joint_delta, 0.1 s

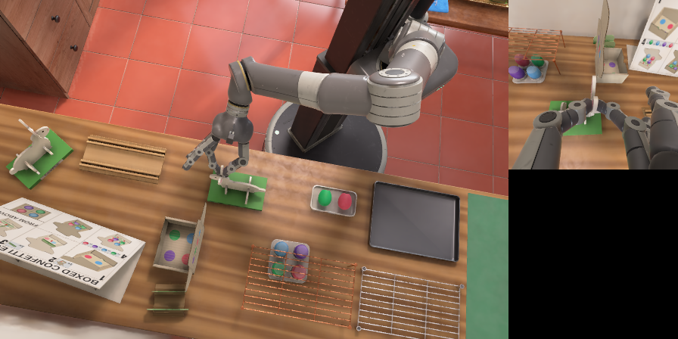R joints 62 52 -63 117 78 92 -70, 6 -593 183, 45 -56 -70, -75 -66 5, 0, tips 0 -12 174, 30 99 175, 0 10 177, -30 103 173. Torso joints 767. Base. Camera 303 -770 1315, -21 21 -96, 57 82 6

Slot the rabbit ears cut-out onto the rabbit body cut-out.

R515499513506507512475501t500527484i500500500m500458472r500505496 B500500500
